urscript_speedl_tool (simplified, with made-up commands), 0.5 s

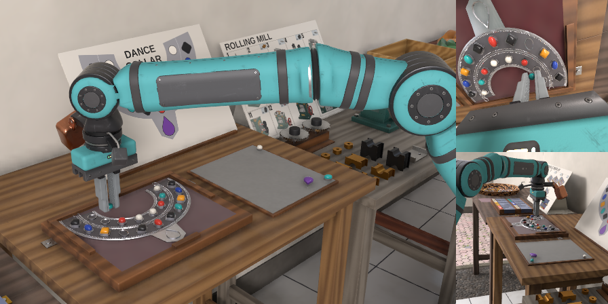R -221 568 973, 0 100 0, -73 0 -68, 12. Camera 1450, 0 43 90, 100 -1 0

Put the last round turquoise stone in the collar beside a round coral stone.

speedl(in_tool([-0.001, 0.009, 0.037, 0.00, 0.00, 0.00]), a=5)
rq_move(255)
